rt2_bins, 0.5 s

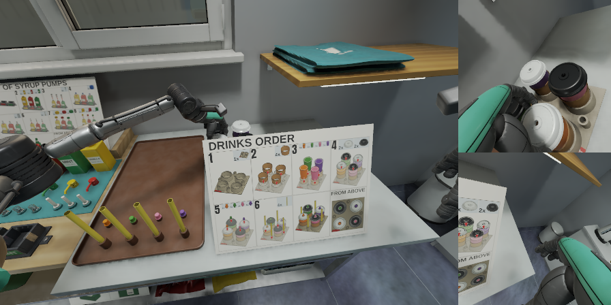R 426 -284 235, 0 0 -100, 89 -46 0, 96, tips 15 -12 123, 21 106 124, 4 106 125, -13 107 122, -28 104 102. L 613 208 135, 1 -5 -100, -98 20 -2, 71, tips 14 -4 124, 24 -91 125, 6 -91 125, -10 -43 57, -22 -41 52. Base. Camera 151 24 485, 73 23 -64, 27 -96 -4

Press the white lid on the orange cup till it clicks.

0 128 128 128 128 128 128 0 128 128 128 128 128 128 128 128 128 128 128 128 128 128 128 128 128 122 128 128 128 106 128 128 128 128 128 128 128 129 128 128 128 128 128 128 128 128 128 128
